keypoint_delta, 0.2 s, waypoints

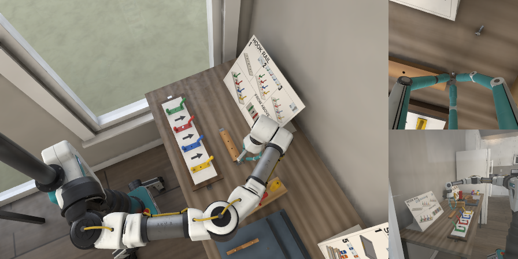R 129 1131 380, -15 99 -4, 16 -2 -99, 15, tips 0 -14 199, 11 6 199, -12 7 198. Base. Camera 1176, -8 90 42, 100 9 0

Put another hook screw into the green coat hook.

R499519497502501489499501511t500506498i492496497m508496497 B500500500
